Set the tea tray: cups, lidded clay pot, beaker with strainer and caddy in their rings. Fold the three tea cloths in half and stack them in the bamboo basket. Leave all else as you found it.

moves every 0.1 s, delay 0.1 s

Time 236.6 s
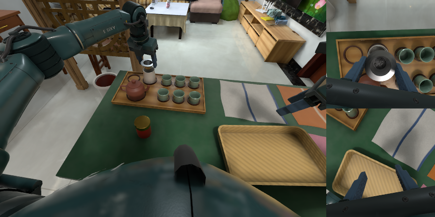C550 R590576312479594528580500559065e635542232 L482589389511597524592500460063e430541318 E508550

L499506507
L499504504
hold
hold
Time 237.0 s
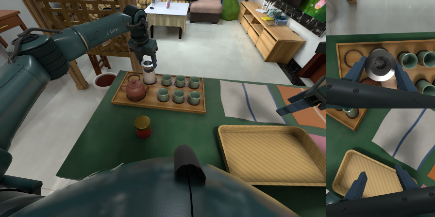C550 R590576312479594528580500559065e635542232 L482591391511596524592500460063e432541318 E508550

hold
L500500501500499500500
L501502501
L501504500
L501506500
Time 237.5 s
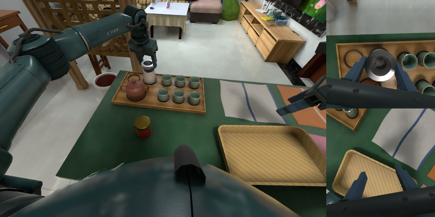C550 R591576312479594528580500559065e635542232 L482591392510596524592500461063e432542318 E508550

L500507501
L500509501
L500509500
L501509499
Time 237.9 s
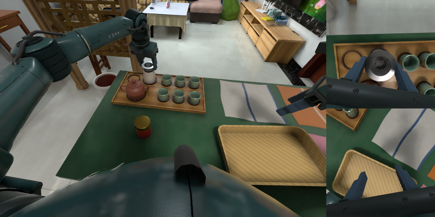C550 R590576312479594528580500559065e635542232 L482594392510596524592500461063e432543318 E508550

L501508500
L500507500
L500505500
L500504500
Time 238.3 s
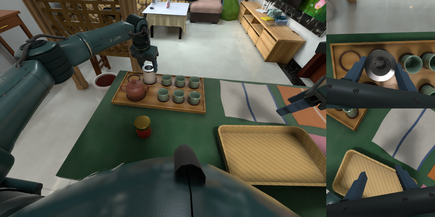C550 R591576312479594528580500559065e635542232 L483597392510596524592500461063e433545318 E508550

L500503500
L500502500
hold
hold
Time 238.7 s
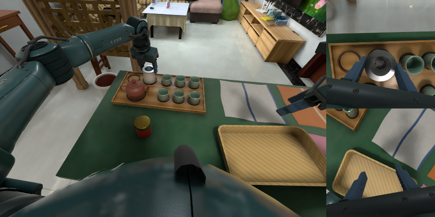C550 R590576312479594528580500559065e635542232 L483599392510596524592500461063e433545318 E508550

L500500499499500500514
hold
L500500500
hold
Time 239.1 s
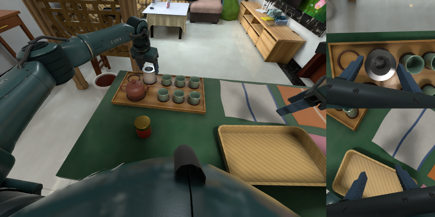C550 R591576312479594528580500559065e635542232 L483599392510597523592500461077e433545318 E508550

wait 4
L500498500
L500495500
L500489500
L500484500
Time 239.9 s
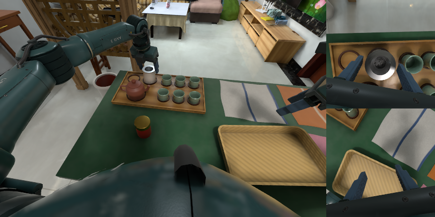C550 R591576312479594528580500559065e635542232 L483597392510597523592500461077e433545318 E508550

L500480500
L500478499501501500500
L500478495501502500500
L500478489500503500500
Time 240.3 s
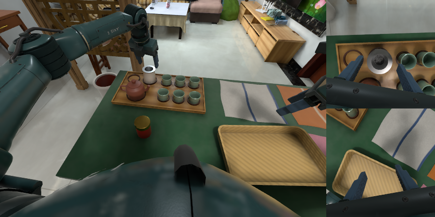C550 R590576312479594528580500559065e635542232 L483589391510596524592500460077e432541318 E508550

L500486476500505500500
L501494465500507500500
L501500460500508500500
L501501459500509499500
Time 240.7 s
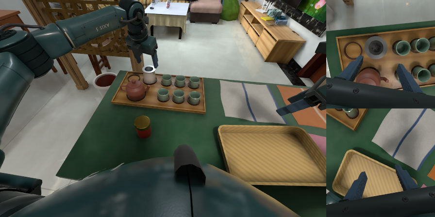C550 R590576312479594528580500559065e635542232 L483584380512596524588501453077e424539316 E508550

L501501459500509499500e472499490
L501500459500509499500
L501500459500509499500
L501501459500509499500
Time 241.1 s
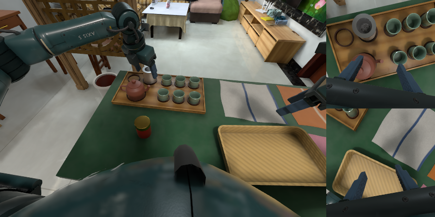C550 R591576312479594528580500559065e635542232 L483584363516596524581500442077e412539312 E508550

L501501459500509500500
L501501459500509500500
L501501459500509500500
L501500459499509499500
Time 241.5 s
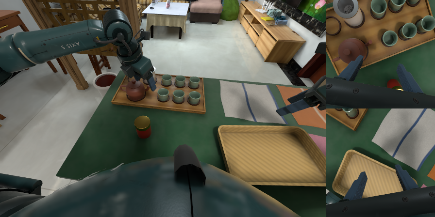C550 R591576312479594528580500559065e635542232 L484584346520595522573501432077e404540308 E508550

L501500459499509499500
L501501459500508499500
L501503459500508500500
L500506461500507500500e492500494
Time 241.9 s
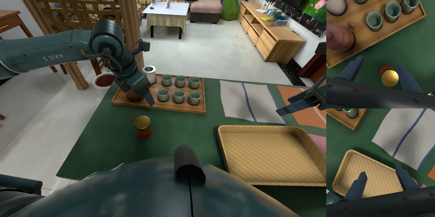C550 R591576312479594528580500559065e635542232 L484584326524595520563501422077e398541303 E508550

L498512467500504500500e492502494
L497516474500502500500
L498514483
L499509490
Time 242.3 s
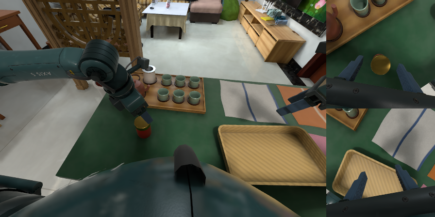C550 R590576312479594528580500559065e635542232 L483589316524595519560501420077e395541302 E508550

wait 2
L500500500
hold
L500501500
L500503500
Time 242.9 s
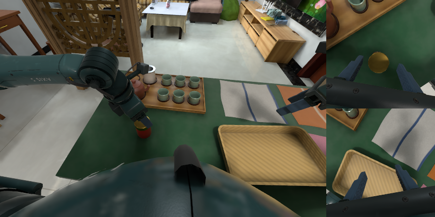C550 R590576312479594528580500559065e635542232 L483590314524595519560501420077e395543301 E508550

L500505500
L500510500
L500515500
L500519501
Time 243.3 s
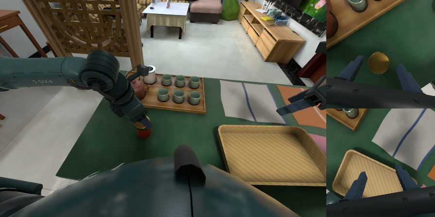C550 R590576312479594528580500559065e635542232 L483594314524595519559501420077e395545301 E508550

L501521501499500499500
L501522501
L500522501
L500520500
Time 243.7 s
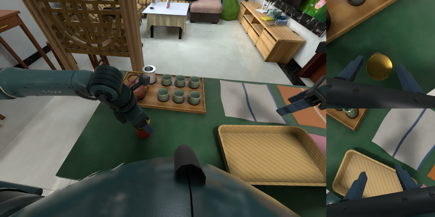C550 R590576312479594528580500559065e635542232 L484601315525595518560500420077e395548301 E508550

L501516500
L500512500
L500507501
L500504500
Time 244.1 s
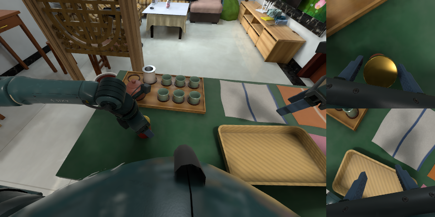C550 R591576312479594528580500559065e635542232 L484608315525595518559500420077e395552300 E508550

hold
hold
hold
L500499501500500500497
hold
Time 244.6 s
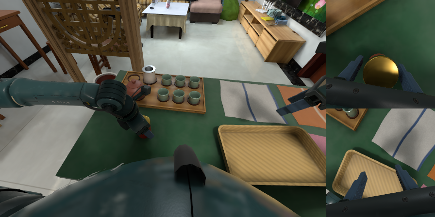C550 R591576312479594528580500559065e635542232 L484610315525595518559500420077e395553300 E508550

L500500500500500500497
hold
L500500500500500500497
hold
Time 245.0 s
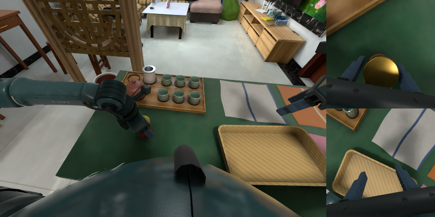C550 R590576312479594528580500559065e635542232 L484609315525595518559500420071e395552300 E508550

L500500500500500500497
hold
L500500500500500500497
hold
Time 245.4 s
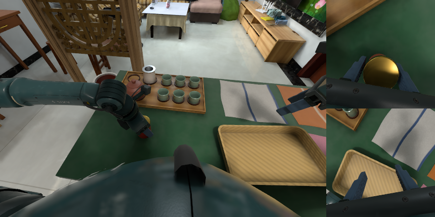C550 R590576312479594528580500559065e635542232 L484609315525595518559500420065e395552300 E508550

L500500500500500500497
hold
L500500500500500500497
hold
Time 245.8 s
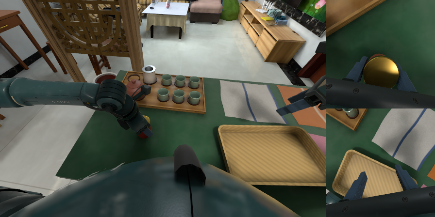C550 R590576312479594528580500559065e635542232 L484609315525595518559500420059e395552300 E508550

L500500500500500500497
hold
L500500500500500500497
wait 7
L500497500
L500494500
L500488500e499491501
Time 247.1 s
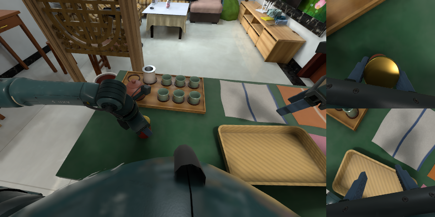C550 R590576312479594528580500559065e635542232 L484609315525595518559500420055e395552300 E508550

L500483500
L500479500
L500477500
L500475500
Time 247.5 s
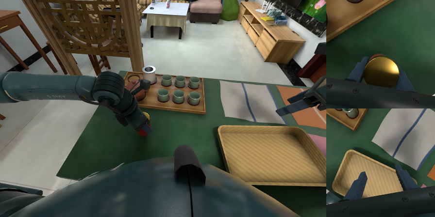C550 R591576312479594528580500559065e635542232 L484602315525595518559500420055e395548301 E508550

L500475500
L501475500
L501475501
L500474501
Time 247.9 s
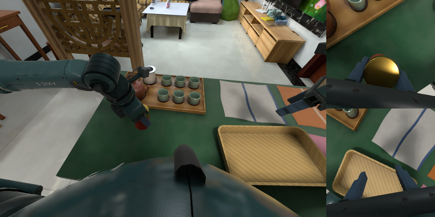C550 R590576312479594528580500559065e635542232 L484593315525595518560500420055e395544301 E508550

L499475504
L497479513
L495485522e498491499
L492492530e497495499
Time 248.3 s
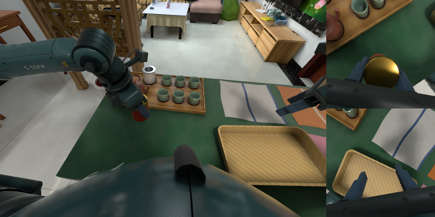C550 R591576312479594528580500559065e635542232 L483582317525595518559500420055e395540302 E508550

L491497534e498499499
L491500535e499502500
L491500535501500500500
L491500535
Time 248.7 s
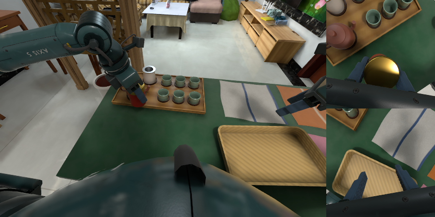C550 R591576312479594528580500559065e635542232 L480580331525595518559499420055e395539301 E508550

L491500536
L490500536
L491500535
L491499535
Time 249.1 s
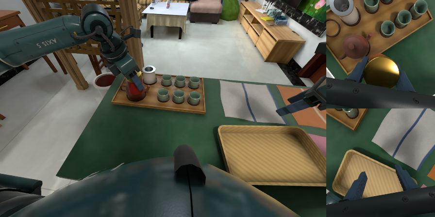C550 R591576312479594528580500559065e635542232 L476580346525595518559500419055e396540302 E508550

L491500535
L491500535
L490500535
L490499535
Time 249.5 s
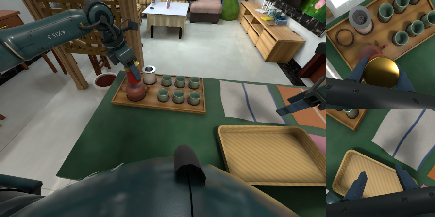C550 R590576312479594528580500559065e635542232 L472580360525595518559499419055e400540305 E508550

L491499535e513495509
L491499535
L491499535
L491500536
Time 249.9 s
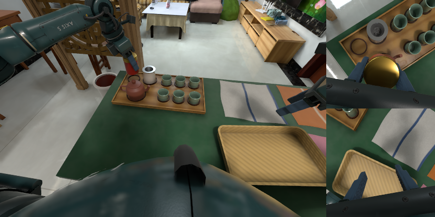C550 R591576312479594528580500559065e635542232 L467580377525595517559499419055e408539310 E508550

L491500535
L492503533
L493508529
L495516519
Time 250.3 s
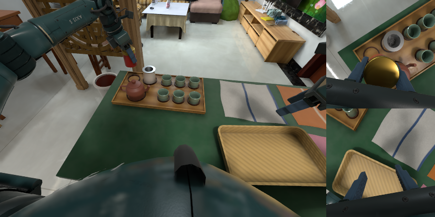C550 R590576312479594528580500559065e635542232 L464581390525595517559499419055e416538314 E508550

L498521509
R500500500 L499523503
L500523501501500500500
L500522500
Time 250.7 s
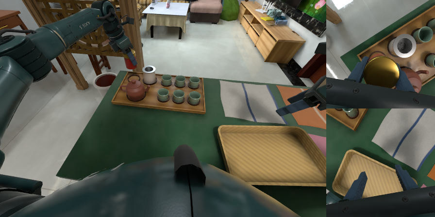C550 R591576312479594528580500559065e635542232 L463589395525595517559499419055e422542316 E508550

L500522499
L500520500
L500518500
L500512500
